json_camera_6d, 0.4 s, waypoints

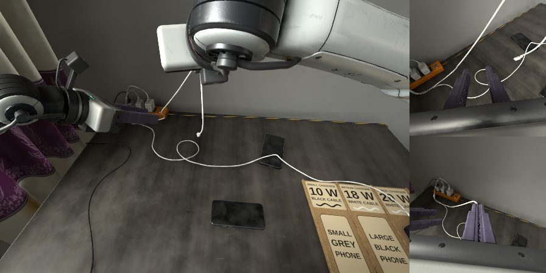R -10 -143 384, -13 -19 97, 99 -13 10, 1. L -152 -55 508, 53 0 85, 77 42 -48, 36. Base. Head 5 44. Camera 524, 0 -72 -69
{"right": {"position": [-0.010, -0.143, 0.384], "rotation": [-0.102, -0.973, -0.208, 0.987, -0.125, 0.105], "gripper": 0.001}, "left": {"position": [-0.152, -0.055, 0.508], "rotation": [0.354, -0.909, -0.221, 0.773, 0.417, -0.478], "gripper": 0.036}, "base": [0.000, 0.000, 0.000], "head": [0.086, 0.768]}

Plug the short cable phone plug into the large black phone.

{"right": {"position": [0.003, -0.177, 0.379], "rotation": [-0.068, -0.967, -0.246, 0.992, -0.091, 0.084], "gripper": 0.000}, "left": {"position": [-0.087, -0.031, 0.469], "rotation": [0.419, -0.830, -0.368, 0.576, 0.557, -0.598], "gripper": 0.036}, "base": [0.000, 0.000, 0.000], "head": [0.087, 0.766]}
